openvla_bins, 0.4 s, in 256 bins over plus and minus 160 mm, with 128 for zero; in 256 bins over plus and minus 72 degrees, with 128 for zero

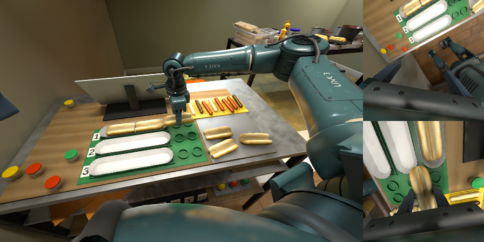R -16 -12 559, 1 72 69, -20 -68 71, 44. L -258 -35 181, 1 72 70, 87 34 -36, 110. Base. Head -24 44. Camera 475, 0 -72 -70

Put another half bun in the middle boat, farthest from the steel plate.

38 151 105 128 128 128 98 128 128 128 128 128 128 255 128 128 128 128 128
